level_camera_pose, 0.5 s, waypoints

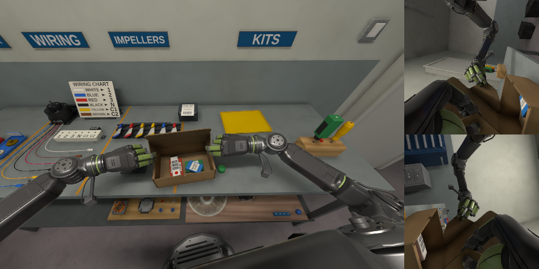R 33 414 319, -72 53 44, -69 -52 -50, 0, tips 15 39 122, 24 52 125, 6 56 122, -10 43 56, -22 42 50. L -185 413 284, 55 53 65, -81 52 27, 0, tips 15 -38 121, 24 -52 125, 6 -56 122, -10 -43 56, -22 -42 51. Base. Head -12 46. Camera 568, 0 72 69, 100 0 0
R508604330428553544431448450000t500500500i500500500m500500500r500500500l500500500 L454603321555553565419552527000t500500500i500500500m500500500r500500500l500500500 B500500500 E500500

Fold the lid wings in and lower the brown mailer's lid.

R507606328426549546433450445000t505523490i494479488m499497499 L456606319555550567418549531000t505477490i494521488m500504498
